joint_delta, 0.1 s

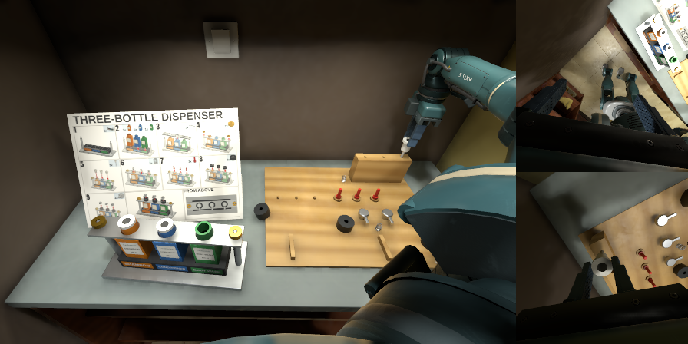R joints 85 84 -88 44 -89 88 -80, 321 -741 164, -1 0 -100, -66 75 1, 31. L joints -10 141 48 90 -36 110 -142, 331 253 542, 0 0 -100, 0 -100 0, 110. Torso joints 464. Base. Head -35 41. Camera 98 -49 549, 61 -43 -66, -58 -82 0

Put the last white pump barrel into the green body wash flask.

R585491550488409600493494 B500500500 E501500
